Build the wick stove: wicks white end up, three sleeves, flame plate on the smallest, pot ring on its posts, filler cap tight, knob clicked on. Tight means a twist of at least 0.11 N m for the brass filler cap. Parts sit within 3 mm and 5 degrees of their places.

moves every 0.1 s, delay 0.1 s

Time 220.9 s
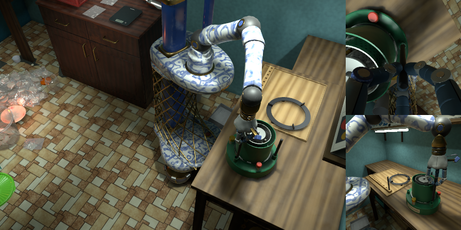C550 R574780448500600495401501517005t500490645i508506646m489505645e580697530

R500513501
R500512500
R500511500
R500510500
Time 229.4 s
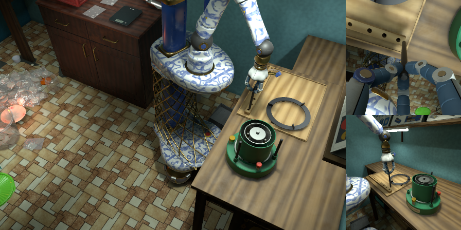C550 R602785529501600500435501424005t500491646i510506646m490506646e564669577

R492476451500479501500
R491478450500478500500
R490480450499478500500
R490484451499479500500
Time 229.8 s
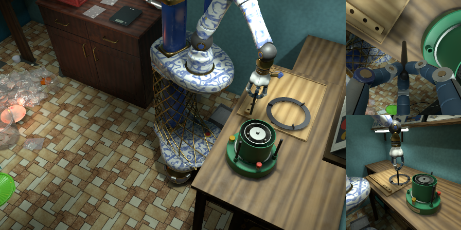C550 R598775508501600501462501408005t500491646i510506646m490506646e565670571

R491493456499482500500
R493502463499487500500
R496508476499493500500
R498511488
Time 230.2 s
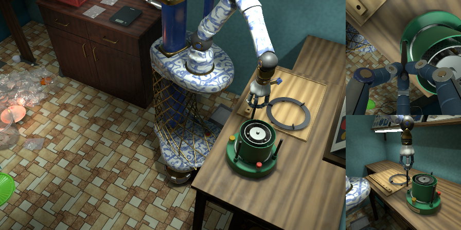C550 R595773491500600501484501401005t500491646i510506646m490506646e571674561

R499508496
hold
hold
hold
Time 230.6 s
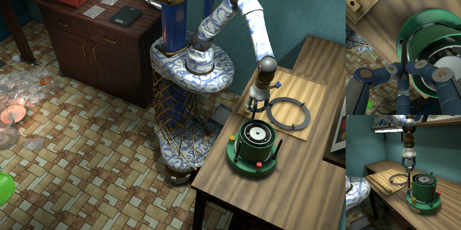C550 R595776489500600500485500401005t500491646i510506646m490506646e573676558

R499505503500500501500
R498510505
R498512504499500501500e506503501
R499512501
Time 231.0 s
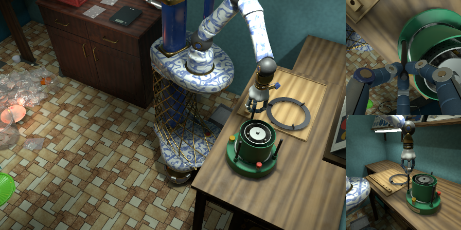C550 R594778490499600500485500401005t500491646i510506646m490506646e574676558

R500512500
R500513500
R500513501
R500511500
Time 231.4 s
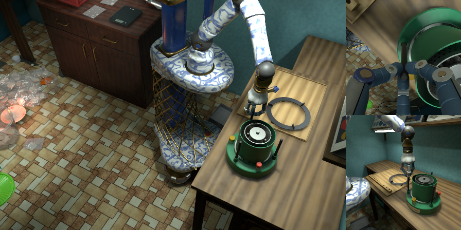C550 R594784491499600499485499401005t500491646i510506646m490506646e576678558

R500506500
R500502500
hold
hold
Rt500509495i488493493m512493493
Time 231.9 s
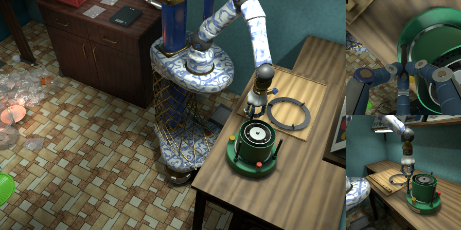C550 R594786491499600499485499401008t500489647i511506646m489506647e577679557

Rt500499500i499500500m501500500
Ri501500500m499500500
Rt500499500i501501500m499501500
Rt500499499i501501499m499501499
Rt500498499i502501499m498501499
Rt500498499i502501499
Rt500498500
R499494500t500494501i504502501m496502501
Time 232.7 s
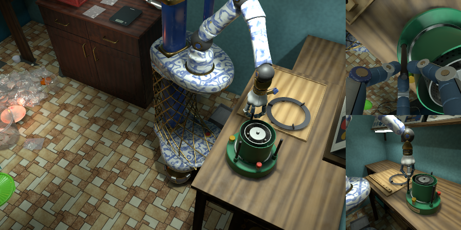C550 R594786491499600499485499401012t500487646i513508645m487507646e577679557

R499483500i503502501m497502501
R509476502500499500500t500493501i505503501m495503501
R527478505498499500500t500490500i509505500m491505500
R543492508496498500500t500485500i513507500m487507500
